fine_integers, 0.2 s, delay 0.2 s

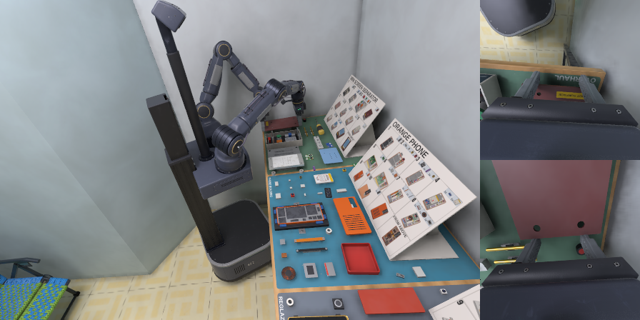R 608 82 32, 2 -1 -100, 42 91 0, 72. L 400 179 30, -2 1 -100, 42 91 0, 72. Base. Camera -136 -1088 766, 21 79 -57, 91 -37 -19
60787,8185,3195,6741,30461,-101,7184,39959,17942,2977,-6721,-30440,-69,7204,0,0,0

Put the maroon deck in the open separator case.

59342,7263,9351,6715,30649,-48,7171,39971,16269,9396,-6716,-30680,-20,7200,6,10,1
